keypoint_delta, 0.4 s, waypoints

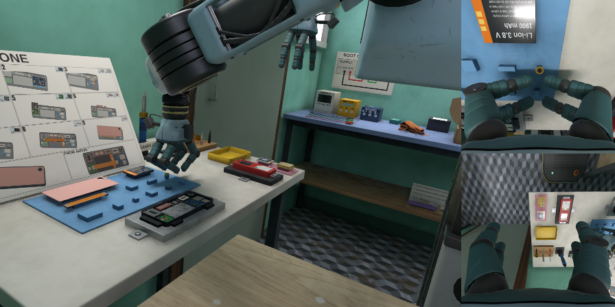R 185 -3 982, 0 100 0, -53 0 -85, 112, tips 19 -66 131, 19 66 131, -19 66 131, -19 -66 131. L -105 277 775, 5 100 -4, 53 1 85, 12, tips 19 14 109, 19 -14 109, -19 -14 109, -19 14 109. Base. Camera 1119, 3 26 96, 99 -11 0

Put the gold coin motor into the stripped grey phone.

R500500499 L499514503498500502498500502t500500500i500500500m500499500r500500500 B501500500
